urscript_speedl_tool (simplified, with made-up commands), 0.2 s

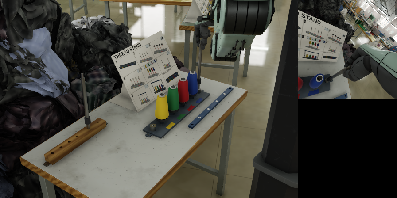R 247 655 1616, 0 100 1, -34 -1 94, 2, tips 18 40 149, 23 69 150, 8 54 84, -14 50 75. Camera 1695, -1 51 86, 100 1 0

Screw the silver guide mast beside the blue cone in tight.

speedl(in_tool([0.000, 0.000, 0.000, 0.00, 0.00, 0.00]), a=5)
rq_move(255)
set_thumb([-0.017, -0.078, 0.022])
set_index([-0.015, 0.073, 0.023])
set_middle([0.000, 0.000, 0.000])
set_ring([0.000, 0.000, 0.000])
